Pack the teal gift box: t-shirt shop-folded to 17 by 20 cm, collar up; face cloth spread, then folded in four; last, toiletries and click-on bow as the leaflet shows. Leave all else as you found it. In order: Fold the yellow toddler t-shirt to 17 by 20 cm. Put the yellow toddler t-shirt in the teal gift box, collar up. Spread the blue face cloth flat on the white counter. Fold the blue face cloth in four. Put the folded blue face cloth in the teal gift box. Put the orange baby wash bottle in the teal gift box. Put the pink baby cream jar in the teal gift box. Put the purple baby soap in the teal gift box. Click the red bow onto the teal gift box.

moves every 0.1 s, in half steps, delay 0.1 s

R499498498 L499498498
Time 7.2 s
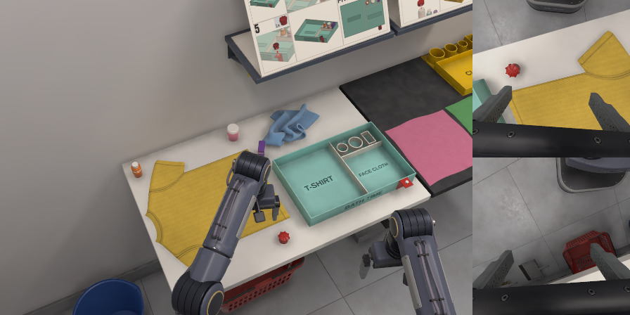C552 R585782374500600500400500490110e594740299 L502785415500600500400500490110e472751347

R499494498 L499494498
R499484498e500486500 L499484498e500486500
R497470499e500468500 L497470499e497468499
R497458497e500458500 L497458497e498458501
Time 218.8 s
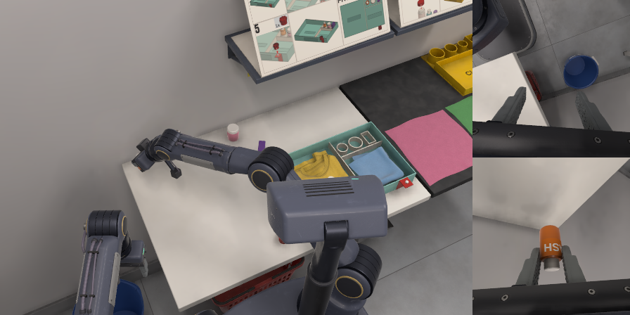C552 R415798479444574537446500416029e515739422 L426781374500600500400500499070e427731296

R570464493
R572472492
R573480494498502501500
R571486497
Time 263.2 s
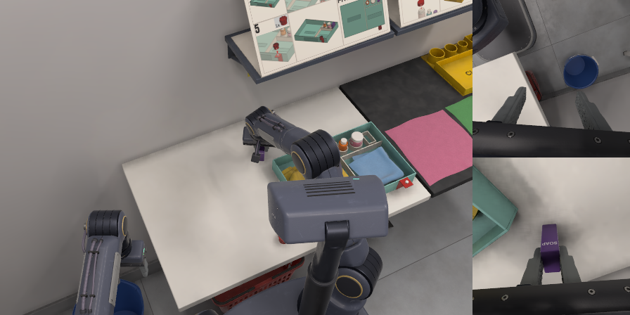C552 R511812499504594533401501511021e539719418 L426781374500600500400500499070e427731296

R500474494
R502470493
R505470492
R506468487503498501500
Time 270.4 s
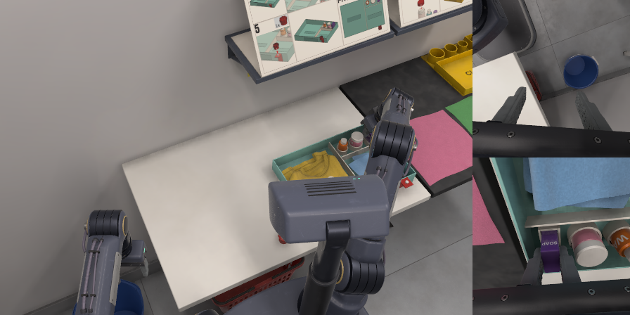C552 R601811514486594531410500457021e585722430 L426781374500600500400500499070e427731296

hold
hold
R502490495
R503476490
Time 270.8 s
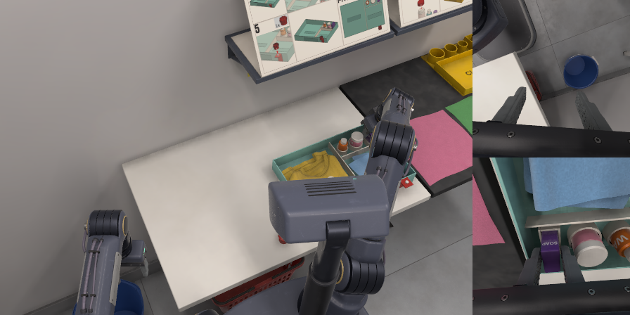C552 R601811514486594531410500457027e585722430 L426781374500600500400500499070e427731296

R506464487
R506462487
R506462487
R506462487
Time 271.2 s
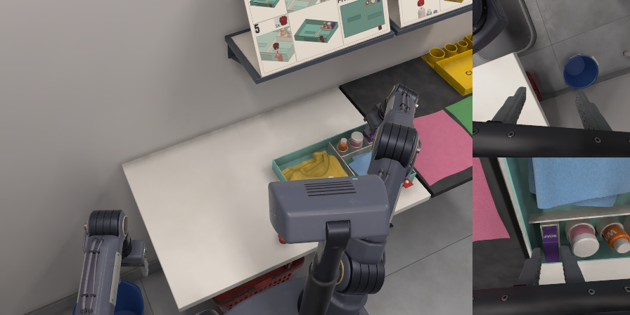C552 R602804512486594531410500457027e586720426 L426781374500600500400500499070e427731296

R505470490
R502486495
hold
hold
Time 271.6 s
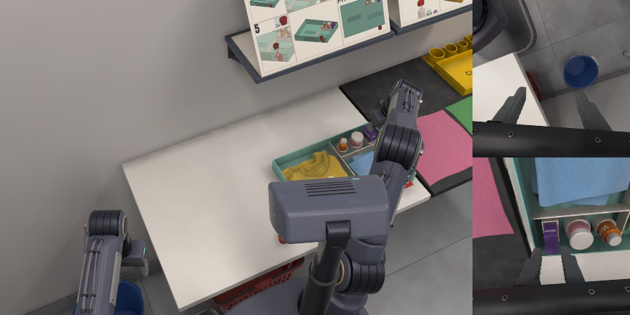C552 R603799510486594531410500457027e586718423 L426781374500600500400500499070e427731296

hold
R485490476497490499503
R470484454495482498506
R464480443494480496500
R464484443493480494510
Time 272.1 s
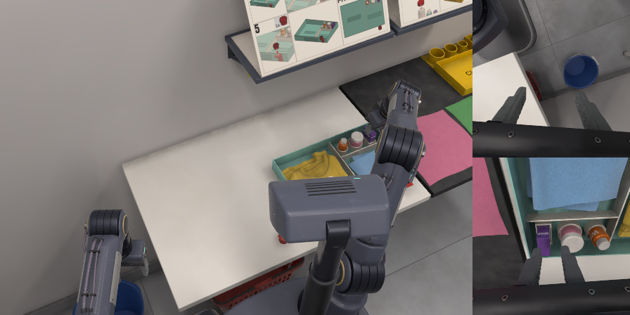C552 R600798506485595528413500451027e586715419 L426781374500600500400500499070e427731296

R462486444492480495500
R460488444492480496503
R459490443492478496500
R456494439494478496500
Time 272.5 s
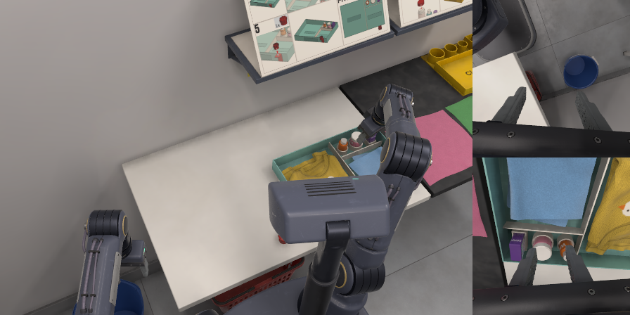C552 R592795494485597521421501439040e587711410 L426781374500600500400500499070e427730296

R455496438494482496500
R453498436496482495505
R450500435496482495500
R448500434496484495500
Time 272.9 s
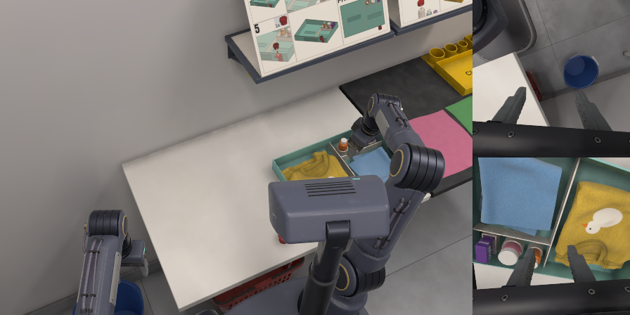C552 R581794480486598515431501427045e590708399 L426781374500600500400500499070e427730296

R444500429496484495500
R444502429496484495505
R441502428496482495500
R441502428496482495500
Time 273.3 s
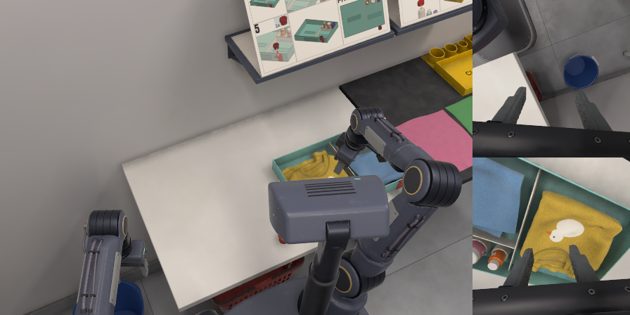C552 R569795466488599511441502419050e595707389 L426781374500600500400500499070e427730296

R441504428496482495500
R439504429494484496505
R440504431494484496500
R443504434496482495500
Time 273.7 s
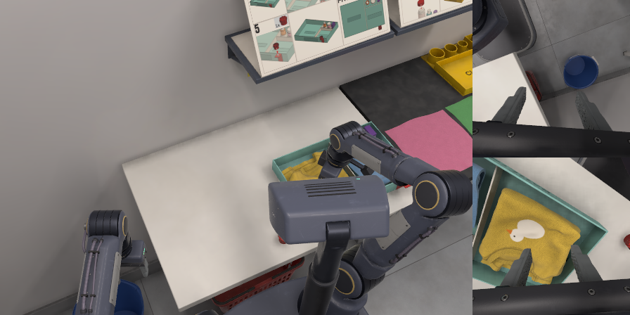C552 R556796450491599507452502412055e599708384 L426781374500600500400500499070e427730296

R447504437496482495500
R448504440496482495505
R450506446496482495500
R454506451496484495500
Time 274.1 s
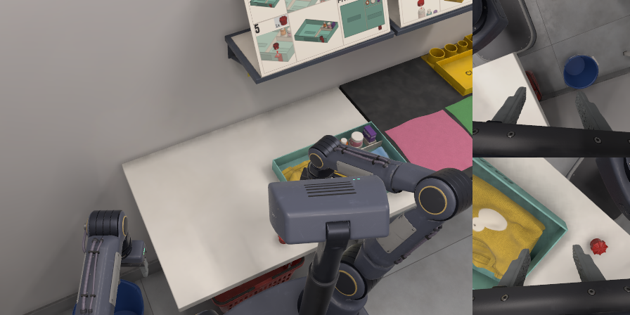C552 R544797436495600504464502407060e600709385 L426781374500600500400500499070e427730296

R458510456497486497500
R459514460497488499500
R463518465497490499500
R466524466499490498500
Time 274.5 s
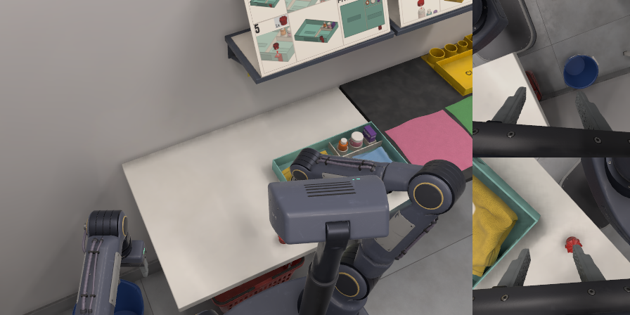C552 R534799426498600501475501403060e596708389 L426781374500600500400500499070e427731296

R467528468499488498500
R471526473499490498500
R483518483499494498500
hold
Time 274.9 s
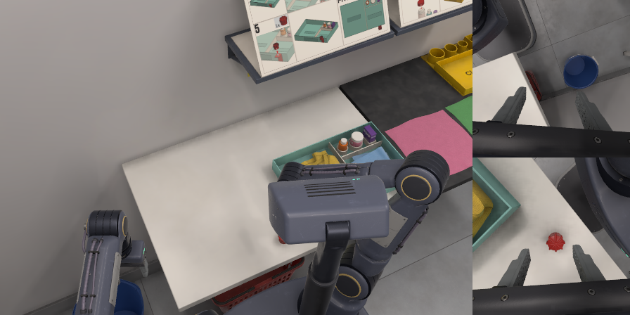C552 R527805420500600501482501402060e589706394 L426781374500600500400500499070e427731296

hold
hold
R500498500
R500500500500498500500
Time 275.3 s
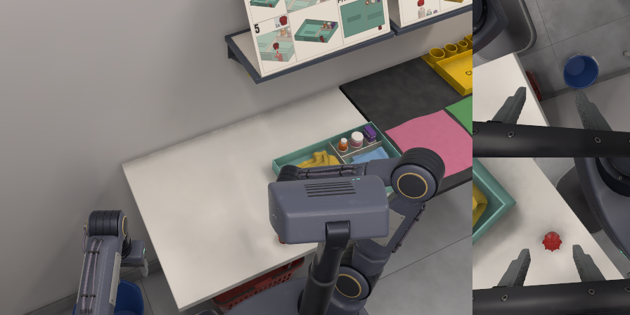C552 R526806419500600501483501401060e588706395 L426781374500600500400500499070e427731296

R500508500500488500500
R502516499500478500497
R501520497500474500500
R501520497500472500500
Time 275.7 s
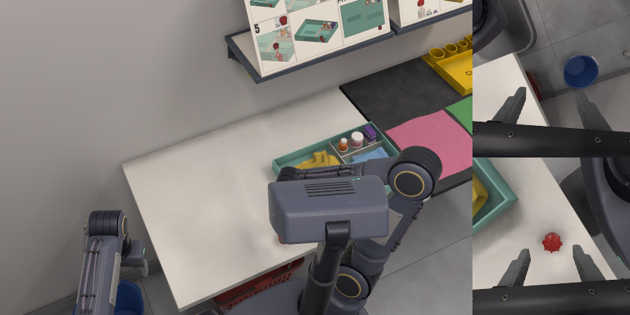C552 R526808419501600500495501400060e587706396 L426781374500600500400500499070e427731296

R499520498500472500500
R501520497500476500500
R502520499501486502497
R502520499501494502495
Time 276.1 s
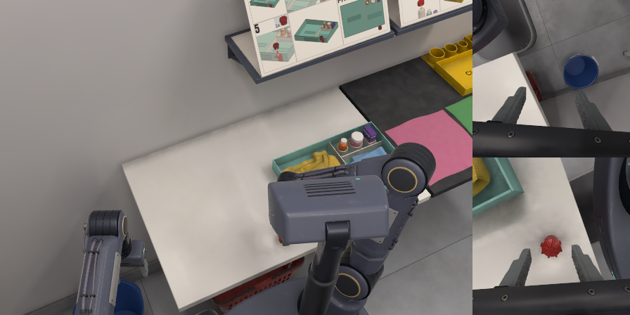C552 R526813419501600500513500401054e584706398 L426781374500600500400500499070e427731296

R502520499
R502520499
R502520499
R502518499
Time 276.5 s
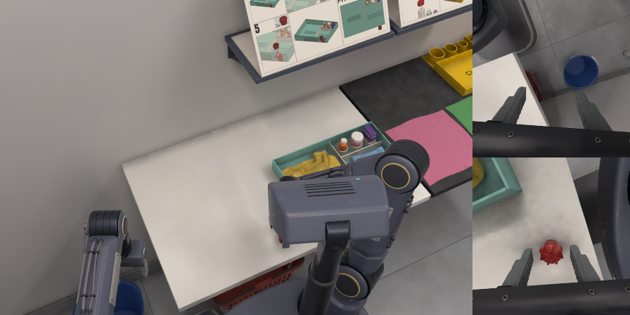C552 R526817419500600501515501401052e582706400 L426781374500600500400500499070e427731296

Re487498500
R502502499500500500497
hold
R502500499500500500497
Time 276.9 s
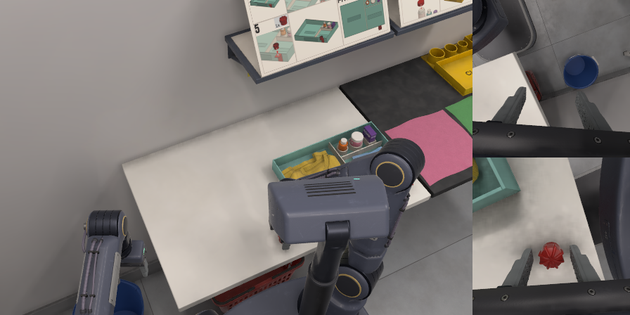C552 R526819419500600501515501401052e579706401 L426781374500600500400500499070e427730296

R502498499500500500460
R500498500500500500460
R500500500500500500460
R501500497500500500471
